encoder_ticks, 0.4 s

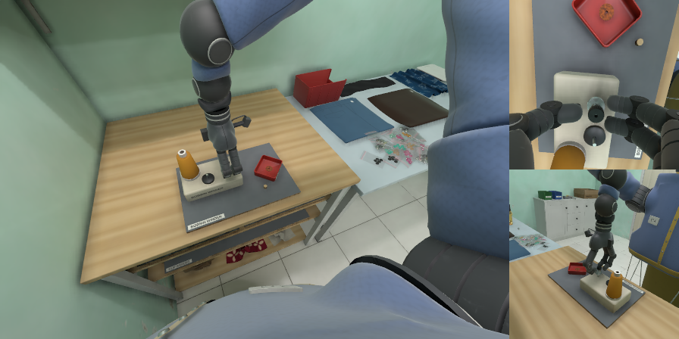R joints 127 21 -116 132 -59 17 9, 528 -24 93, 1 0 -100, -99 -16 -1, 28, tips 0 -26 158, 15 25 160, -15 25 160. Torso joints 517. Camera 130 -21 547, 61 -14 -78, -23 -97 0
3488,2290,725,3555,1374,2240,2145,28,0,-26,158,15,25,160,-15,25,160,517

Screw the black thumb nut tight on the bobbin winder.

3502,2283,710,3555,1396,2247,1631,28,0,-27,159,15,25,160,-15,25,160,516
